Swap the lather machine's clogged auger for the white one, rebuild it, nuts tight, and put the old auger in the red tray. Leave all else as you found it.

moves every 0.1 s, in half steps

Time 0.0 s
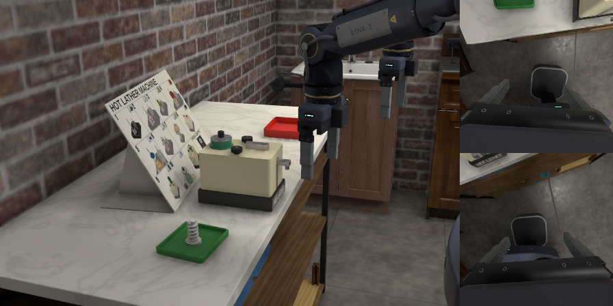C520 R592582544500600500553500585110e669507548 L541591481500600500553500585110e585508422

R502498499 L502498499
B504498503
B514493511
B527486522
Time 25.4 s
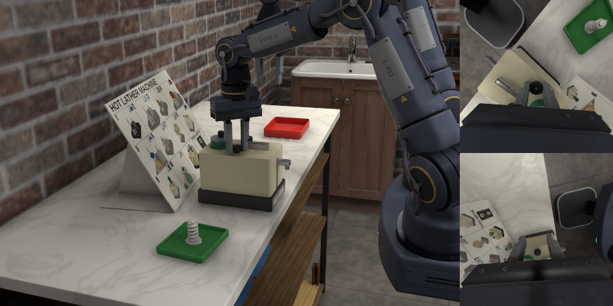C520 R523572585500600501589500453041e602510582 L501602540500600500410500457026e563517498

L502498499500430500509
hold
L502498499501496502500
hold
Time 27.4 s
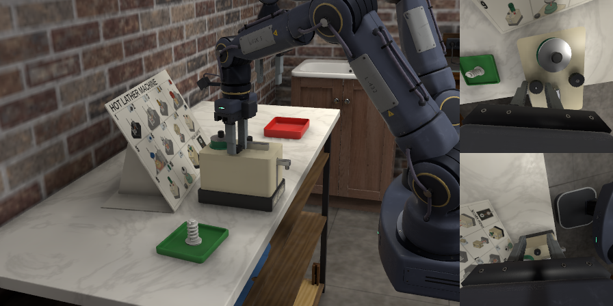C520 R523572585500600501589500453041e602510582 L501602540500600500566500575035e549518483

L502498499500620500500
L501500497500620500500
L501500497500620500500
L502500499500620500500
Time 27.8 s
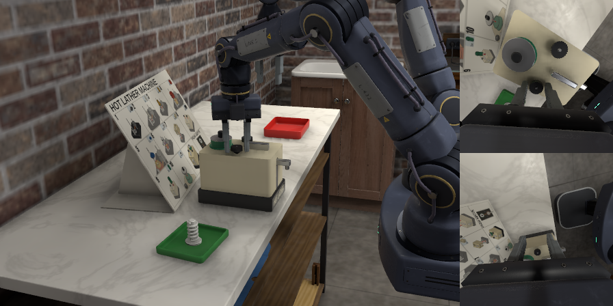C520 R523572585500600501589500453041e602510582 L501602540500600500600500496035e544521478

L502498499500622500500
L502498499498622501500
L502498499498622501500
L502500499500618500500
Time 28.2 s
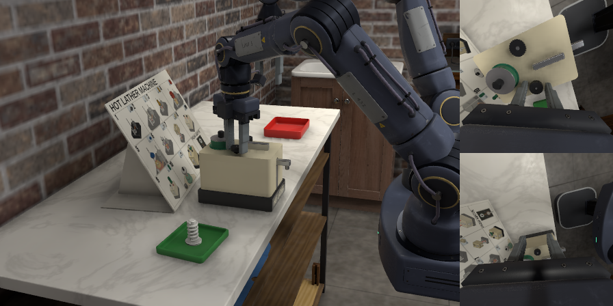C520 R523572585500600501589500453041e602510582 L501602540500600500558500419035e540523475

L504500498500622500500
L504500498500620500500
L502498499500620500500
L502498499500620500500
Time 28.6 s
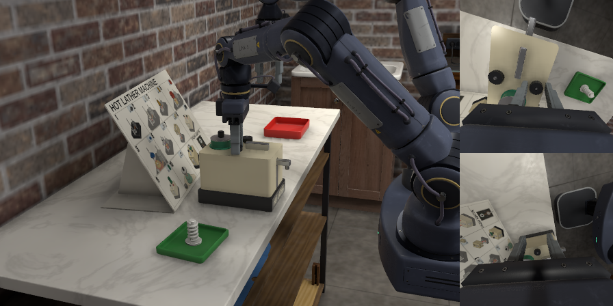C520 R523572585500600501589500453041e602510582 L501602540500600500473500404035e536527472

L502500499500620500500
L502500499500612500486
L502498499500570500500
L502498499
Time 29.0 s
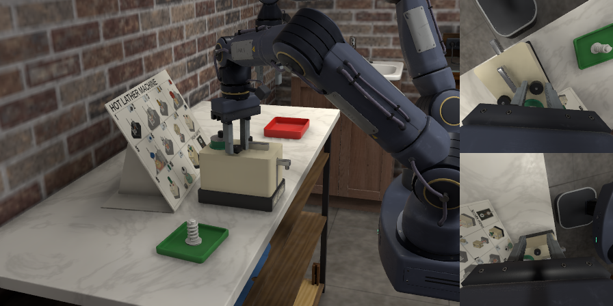C520 R523572585500600501589500453041e602510582 L501602540500600500420500440035e532530469

hold
hold
hold
hold
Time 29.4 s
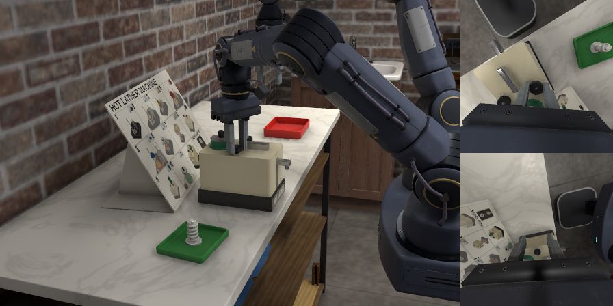C520 R523572585500600501589500453041e602510582 L501602540500600500420500439026e532530469

hold
hold
L502498499500500500493
L502498499500500500504
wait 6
L502498499500454500500
L502498499500406500500
L502498499500386500500
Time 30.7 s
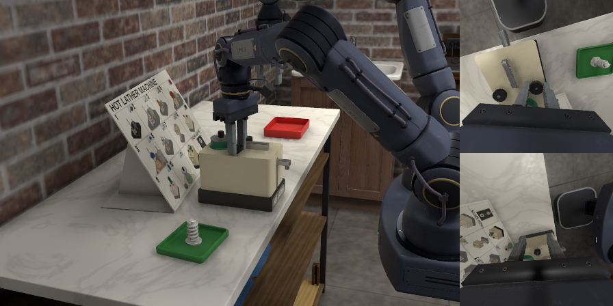C520 R523572585500600501589500453041e602510582 L501602540500600500445500416026e534529470

L502498499500386500500
L502498499501384502500
L502498499501386502500
L502498499500386500500
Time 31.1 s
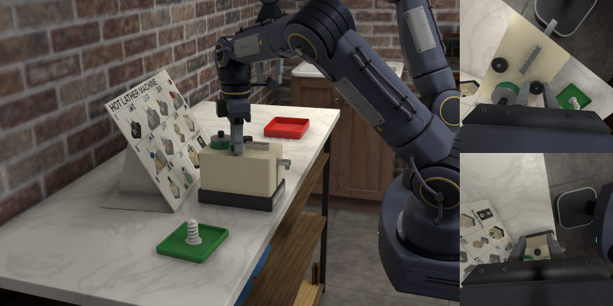C520 R523572585500600501588500453041e602510582 L501602540500600500527500404026e538525473

L502498499500386500500
L502498499500384500500
L501496497500384500500e513490511
L503496496501386502500
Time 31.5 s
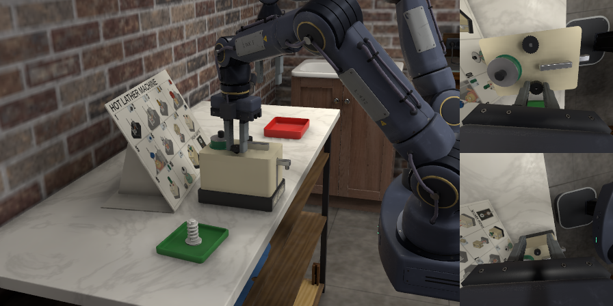C520 R523572586500600501589500453041e602510582 L501602541500600500590500457026e542522476

L503496496500386500500
L503496496500384500500
L503496496500384500500
L504496498500384500500
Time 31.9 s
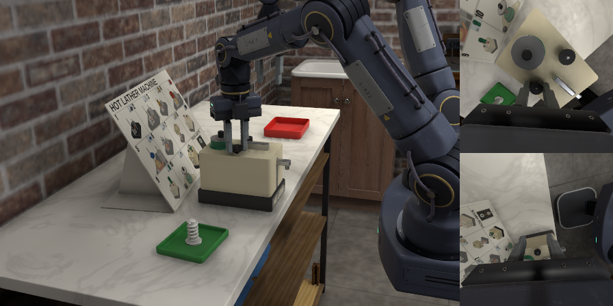C520 R523572586500600501588500453041e602510582 L501602541500600500592500540026e546520480

L504496498500386500500
L504496498500386500500
L504496498500386500500
L504496498500386500500
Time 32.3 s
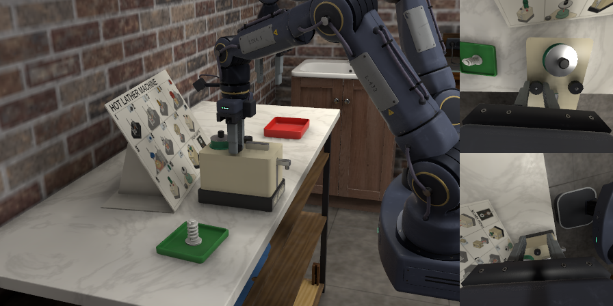C520 R523572586500600501589500453041e602510582 L501602540500600500530500595026e550518484

L504496498500386500500
L504496498500384500500
L504494498500386500500
L504494498501384502500
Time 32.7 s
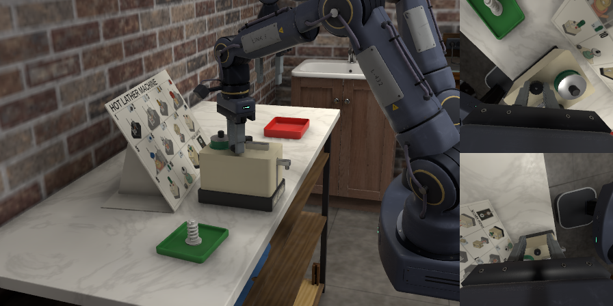C520 R523572586500600501589500453041e602510582 L501602540500600500448501585026e554517489

L504494498501386502500
L504494498500388500500
L504494500500386500500
L504494500501384502500
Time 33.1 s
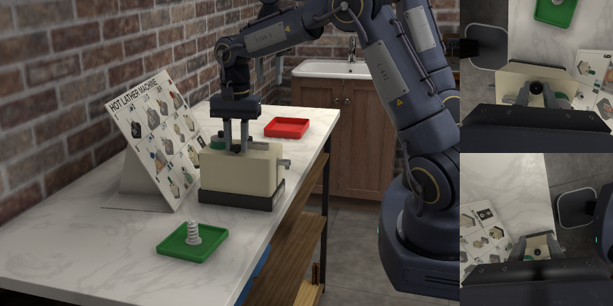C520 R523572585500600501589500453041e602510582 L501602540500600500401500517026e559517494

L504494498501386502500
L504494498500384500500
L502494499500390500500
L502494499500412500500e526510536
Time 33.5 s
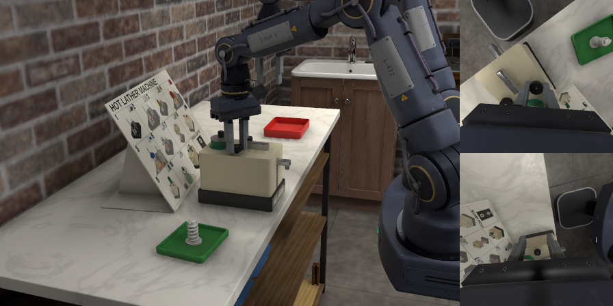C520 R523572586500600501588500453041e602510582 L501602540500600500421500438026e564517500

L504494498500432500500e533518550
L503502496500444500500e547536581
L501502497500448500500e555562609
L502498499498464501500e542560589
